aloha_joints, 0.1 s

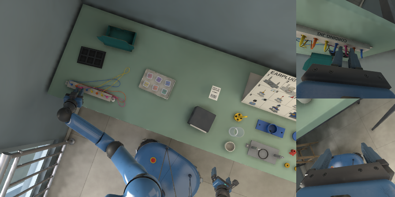R joints -9 -41 139 0 -69 -169, 298 -183 766, 48 7 -87, -2 -99 -10, 94. L joints 88 26 86 36 -90 -57, 229 778 852, 59 28 -76, -42 91 1, 21. Torso joints 587. Base. Camera 303 349 2245, 8 6 -99, 57 -82 0
[1.536, 0.448, 1.493, 0.621, -1.563, -0.986, 0.23, -0.149, -0.711, 2.424, 0.001, -1.200, -2.943, 1.00, 0.587, 0.000, 0.000, 0.000]

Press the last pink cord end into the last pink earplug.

[1.550, 0.439, 1.571, 0.627, -1.626, -0.958, 0.30, -0.148, -0.711, 2.423, 0.002, -1.199, -2.944, 1.00, 0.587, 0.000, 0.000, 0.000]
